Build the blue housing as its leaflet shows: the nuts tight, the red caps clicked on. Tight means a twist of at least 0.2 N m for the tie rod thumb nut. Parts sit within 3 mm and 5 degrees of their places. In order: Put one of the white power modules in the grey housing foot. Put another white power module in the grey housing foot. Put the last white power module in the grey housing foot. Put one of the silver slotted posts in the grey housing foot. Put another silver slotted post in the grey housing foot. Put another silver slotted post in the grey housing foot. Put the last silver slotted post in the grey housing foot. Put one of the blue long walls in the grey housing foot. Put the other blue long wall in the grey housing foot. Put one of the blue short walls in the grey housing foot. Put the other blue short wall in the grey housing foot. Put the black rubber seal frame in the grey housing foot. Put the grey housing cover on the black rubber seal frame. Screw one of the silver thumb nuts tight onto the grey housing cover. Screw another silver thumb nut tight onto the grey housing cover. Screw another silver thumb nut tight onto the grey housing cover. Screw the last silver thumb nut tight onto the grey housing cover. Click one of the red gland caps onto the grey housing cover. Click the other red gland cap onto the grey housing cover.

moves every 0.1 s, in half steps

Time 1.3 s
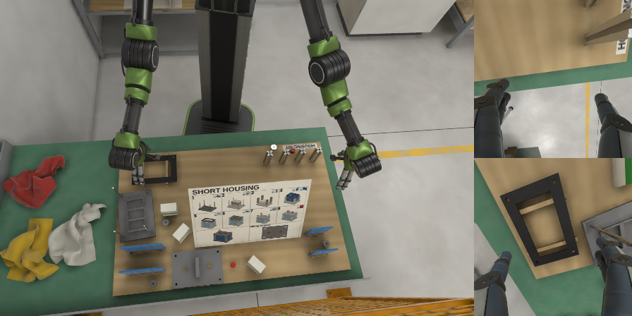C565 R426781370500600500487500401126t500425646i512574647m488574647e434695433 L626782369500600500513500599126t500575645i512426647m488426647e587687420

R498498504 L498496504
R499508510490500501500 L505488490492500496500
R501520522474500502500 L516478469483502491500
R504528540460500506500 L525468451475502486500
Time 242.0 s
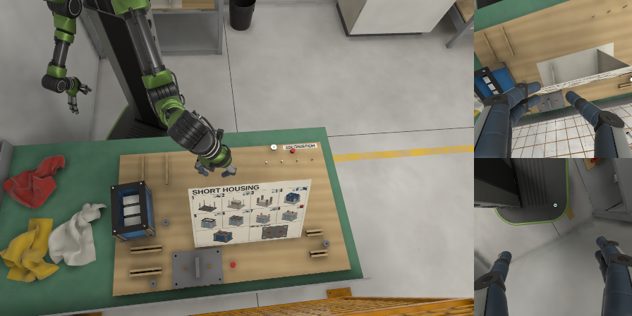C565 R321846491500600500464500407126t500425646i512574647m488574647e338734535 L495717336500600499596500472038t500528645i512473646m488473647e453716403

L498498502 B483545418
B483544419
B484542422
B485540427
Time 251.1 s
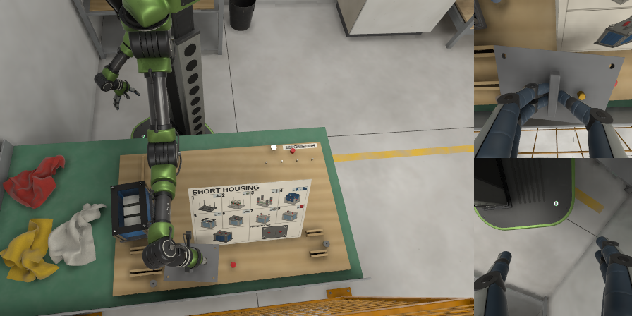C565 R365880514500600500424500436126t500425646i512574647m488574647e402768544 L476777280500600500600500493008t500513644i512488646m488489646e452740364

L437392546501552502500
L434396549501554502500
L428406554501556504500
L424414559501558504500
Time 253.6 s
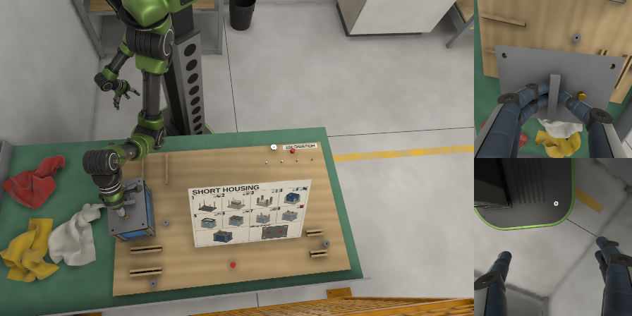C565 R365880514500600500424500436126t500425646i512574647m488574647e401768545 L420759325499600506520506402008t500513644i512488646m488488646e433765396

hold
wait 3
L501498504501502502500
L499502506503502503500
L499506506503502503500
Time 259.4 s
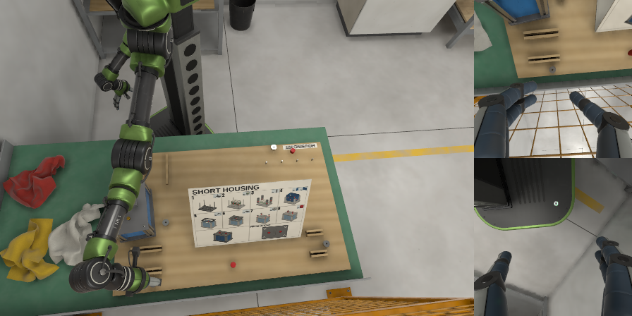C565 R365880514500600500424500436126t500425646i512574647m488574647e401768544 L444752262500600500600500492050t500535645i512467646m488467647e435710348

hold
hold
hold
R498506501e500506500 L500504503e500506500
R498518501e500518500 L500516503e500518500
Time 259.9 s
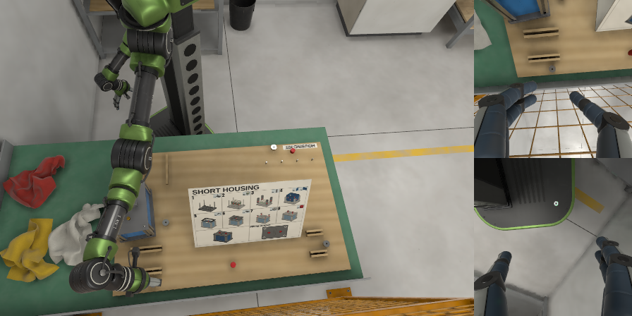C565 R365881514500600500424500436126t500425646i512574647m488574647e401768544 L444752262500600500600500493050t500535645i512467646m488467647e435711348

R500534503e500536500 L500532503e500534500
R501550502e497548500 L500548503e500546500
R501564502e493556495 L500560503e500554500
R500566500e493556495 L500562503e500556500
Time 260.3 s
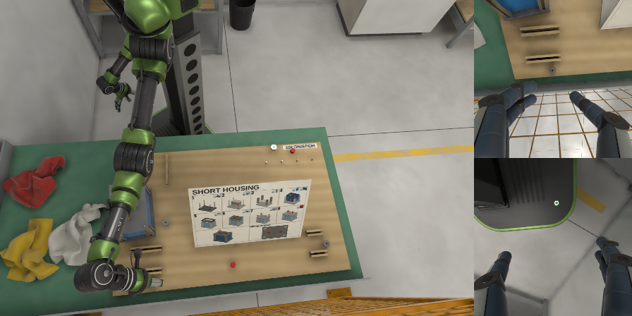C565 R365888514500600500424500436126t500425646i512574647m488574647e401776544 L443760262500600500600500493050t500535645i512467646m488467647e435718348

R498560501e496556498 L501556504e500554500
R500554503e500554500 L501552504e500554500
R500550503e501552502 L501548504e500552500
R501552502e500552500 L500550503e500550500
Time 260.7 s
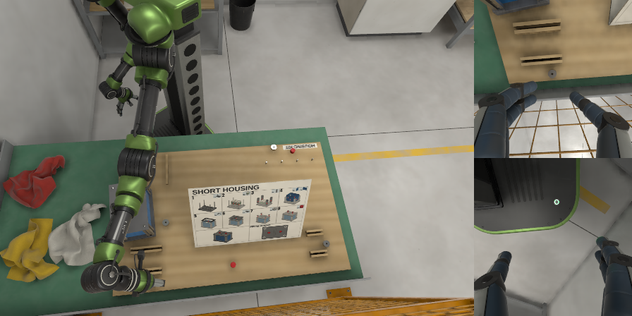C565 R364899514500600500424500436126t500425646i512574647m488574647e401785544 L444770262500600500600500493050t500535645i512467646m488467647e435728349

R501550502e500552500 L500548503e499548498
R501552502e498552501 L500548503e499550498
R500548503e501552502 L500544503e500550500
R500540503e507550505 L500536503e499548498
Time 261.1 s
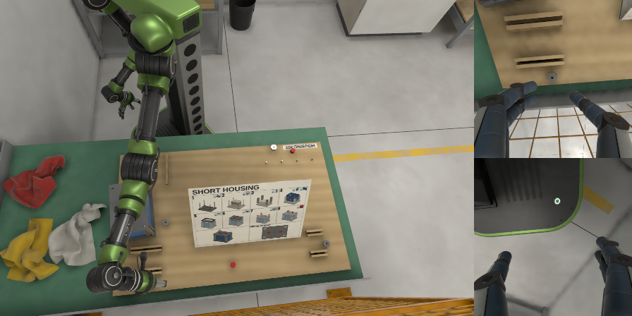C565 R364907514500600500424500436126t500425646i512574647m488574647e401794544 L443779262500600500600500493050t500535645i512467646m488467647e435736348

R500524500 L501522504
R500510500
hold
hold
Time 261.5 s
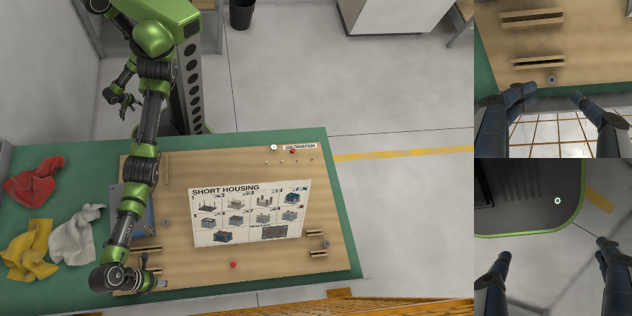C565 R364910514500600500424500436126t500425646i512574647m488574647e401798545 L444782262500600500600500493050t500535645i512467646m488467647e435741348

hold
hold
L498506501
L498514501
L500526503
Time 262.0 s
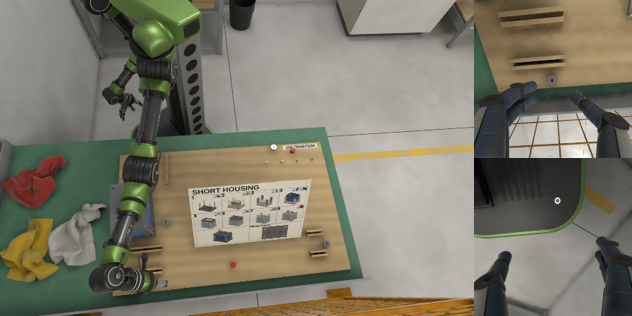C565 R364910514500600500424500436126t500425646i512574647m488574647e401798544 L443783262500600500600500493050t500535645i512467646m488467647e435741348

L500532503
L501528502
L501520502
hold
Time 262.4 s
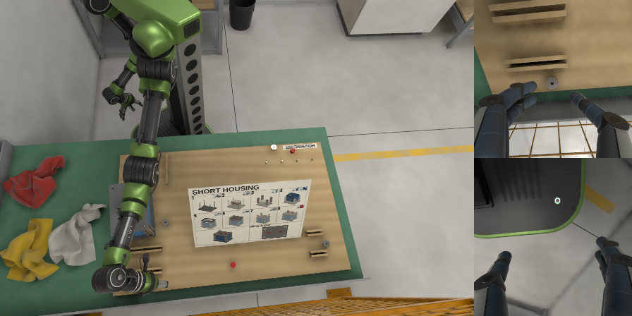C565 R364910514500600500424500436126t500425646i512574647m488574647e401798544 L443788262500600500600500493050t500535645i512467646m488467647e435742349

hold
hold
hold
L501512504t500495500i500505500m500505500
L499528506
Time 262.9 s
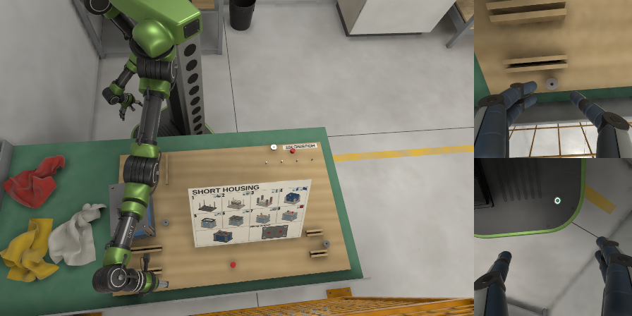C565 R364910514500600500424500436126t500425646i512574647m488574647e401798544 L443789262500600500600500493049t500534645i512468646m488468647e435742349

L501542507t500495500m500506500
L499546506t500495500i500505500m500506500
L500538503t500495500i500505500m500506500
L500530503t500495500m500506500
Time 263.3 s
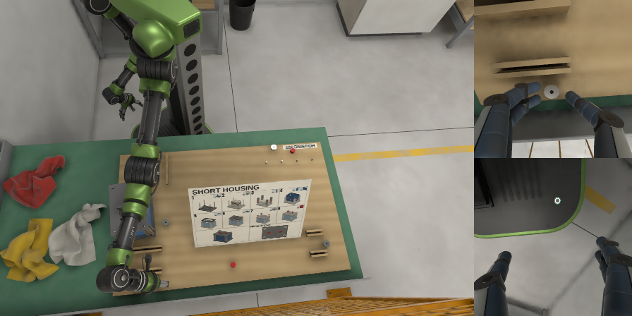C565 R364910514500600500424500436126t500425646i512574647m488574647e401798544 L443797262500600500600500493035t500527645i512474646m488475647e435744350

L500518503t500495500i500505500m500506500
L501512504t500495500i500504500m500506500
Lt500496500i500504500m500506500
Lt500496500i500505500m500506500
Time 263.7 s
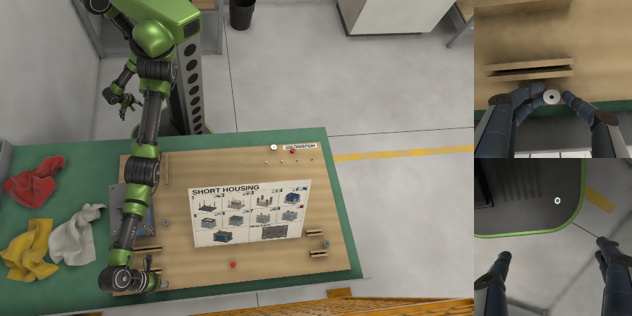C565 R364910514500600500424500436126t500425646i512574647m488574647e401798544 L443800262500600500600500493024t500521645i512479646m488482647e435744350

L501498502t500496500m500501499
Lt500496500i500505500
Lt500501500i500505500
L500498503t500499500i500501500m500502500
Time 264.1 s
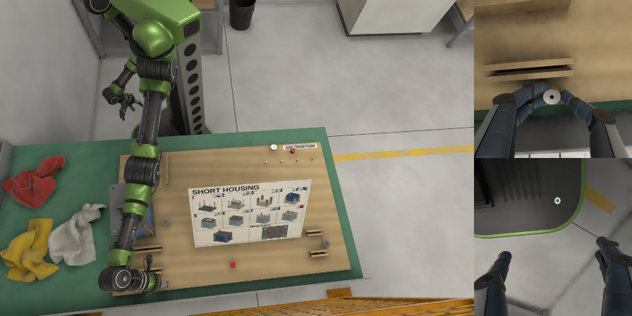C565 R364910514500600500424500436126t500425646i512574647m488574647e401798544 L444800262500600500600500493019t500519646i512483647m488482646e435744350

Lt500495498i500503499m500505499
Lt500493498m500505499
Lt500494498
Lt500494498i500504498
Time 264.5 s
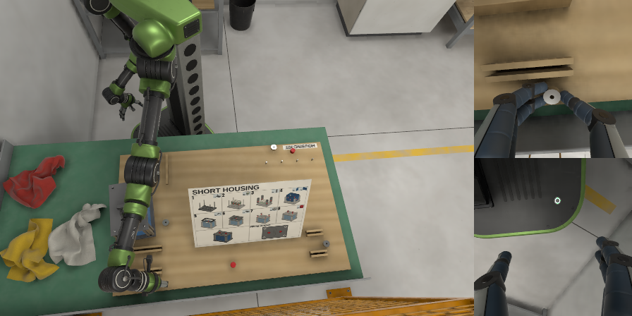C565 R364910514500600500424500436126t500425646i512574647m488574647e401798544 L444800262500600500600500493018t500518645i512483647m488484646e435744350

Lt500493498i500505498m500505499
L500494503m500506498
L500468503i500506498
L500440503t500493498
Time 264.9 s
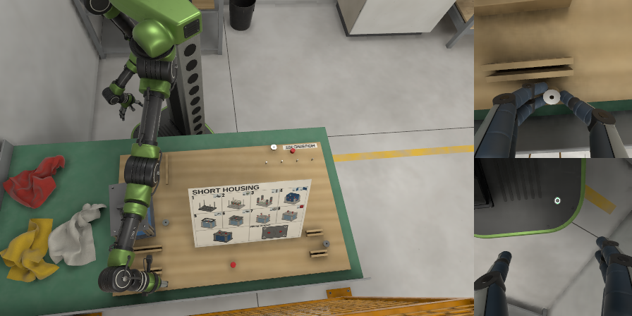C565 R364910514500600500424500436126t500425646i512574647m488574647e401798544 L443799262500600500600500493017t500518645i512483646m488484646e435744350

L500412503
L501400504t500492497m500507498
L501402504
L501410504
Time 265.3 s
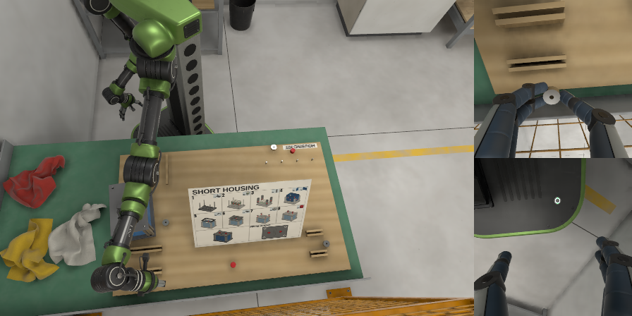C565 R364910514500600500424500436126t500425646i512574647m488574647e401798544 L443784262500600499600500493016t500517645i512483646m488484646e435742349

L500426503i500507498
L500440503m500508497
L500462503
hold
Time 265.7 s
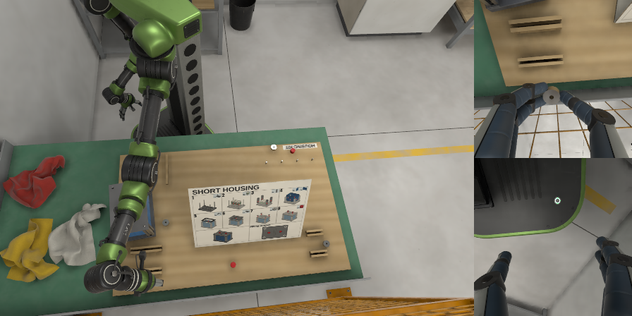C565 R364910514500600500424500436126t500425646i512574647m488574647e401798544 L443774262500600500600500493016t500517645i512484646m488484646e435737347

Lt500492497
Lt500491497m500508497
Li500507497
hold
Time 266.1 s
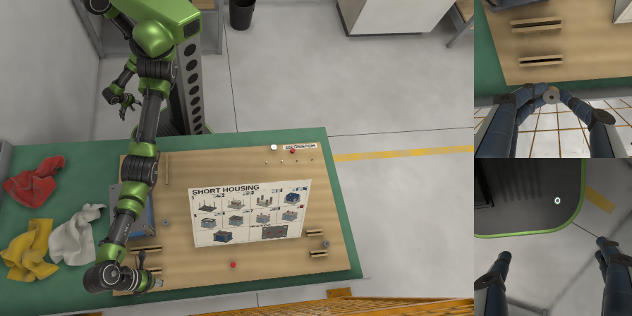C565 R364910514500600500424500436126t500425646i512574647m488574647e401798544 L443773262500600500600500493016t500517645i512484646m488484646e435737347

R500496503 L501494504
R500490503e500490500 L501486504e500486500
R501480502e500480500 L501476504e500476500
R501470502e497468500 L500466503e500464500
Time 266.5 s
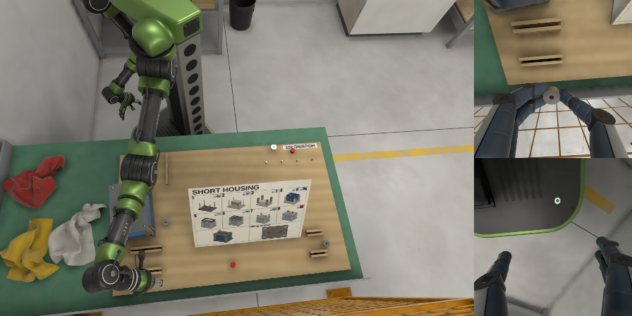C565 R364908514500600500423500436126t500425646i512574647m488574647e402797544 L443771262500600500600500493016t500517645i512484646m488484646e435735347

R501460502e497460500 L500458503e500456500
R498452501e500452500 L500448503e499448498
R498442501e503448503 L501440504e499442498
R498436501e505446506 L501432504e500440497
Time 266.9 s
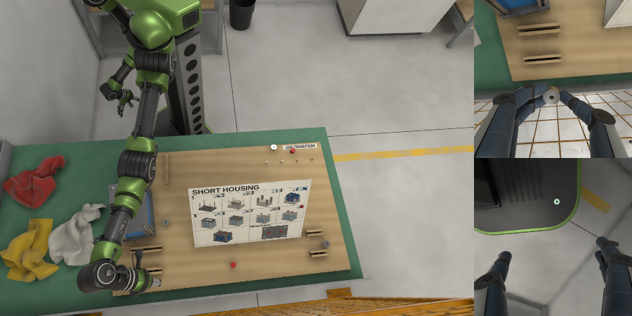C565 R364899514500600500424500436126t500425646i512574647m488574647e402789545 L443762262500600500600500493016t500517645i512484646m488484646e435728347

R501440502e504446505 L501436504e500442497
R501442502e503446503 L501438504e499442498
R501446502e500446500 L500444503e500444500
R501446502e500446500 L500444503e500442500
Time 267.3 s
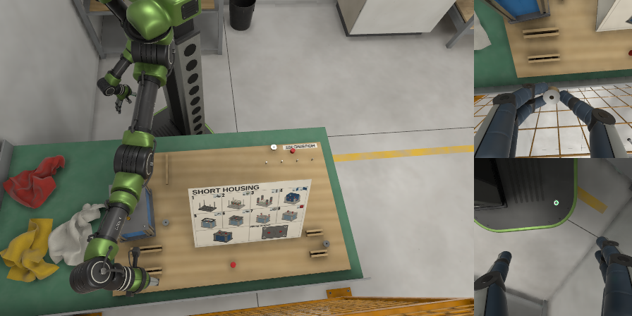C565 R364889514500600500424500436126t500425646i512574647m488574647e402780545 L443752262500600500600500493016t500517645i512484646m488484646e435718347

R501448502e500448500 L500444503e500444500
R500450503e499450498 L501446504e500446500
R500448503e500448500 L501446504e500446500
R500450503e499448498 L501446504e500446500
